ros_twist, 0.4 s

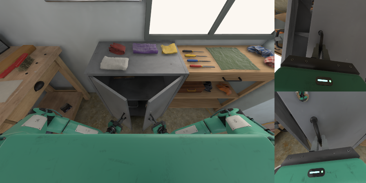R 388 -131 557, 80 42 -43, 47 -88 2, 11. L 390 132 561, 79 -44 -42, 49 87 0, 11. Base. Head 0 55. Camera 127 -1 1359, 57 0 -82, 0 -100 0

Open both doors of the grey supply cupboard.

right_twist: {linear: {x: -0.028, y: -0.031, z: -0.002}, angular: {x: 0.00, y: 0.00, z: 0.00}}
right_gripper: {position: 0.000}
left_twist: {linear: {x: -0.051, y: 0.053, z: 0.001}, angular: {x: 0.00, y: 0.00, z: 0.00}}
left_gripper: {position: 0.000}
cmd_vel: {linear: {x: 0.000, y: 0.000}, angular: {z: 0.000}}
head: {pan: 0.00, tilt: 0.00}
